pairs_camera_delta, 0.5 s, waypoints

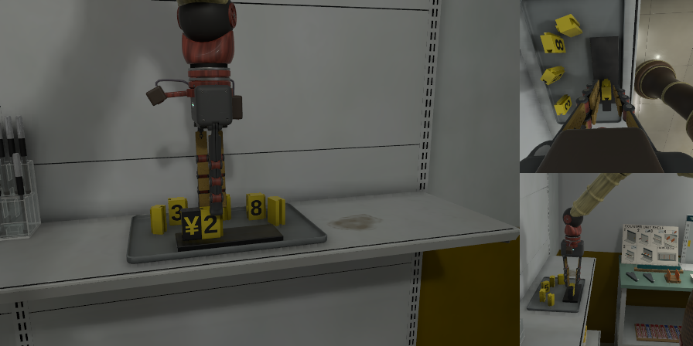R -73 42 664, 1 98 21, 26 20 -95, 29. Base. Camera 255, -1 -98 -21

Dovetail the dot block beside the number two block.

position x=-23 y=-21 z=+6 rotation rx=-0.3 ry=-28.2 rz=-5.8 grip=+3 | base forward=+0 left=+0 turn_left=+0.0
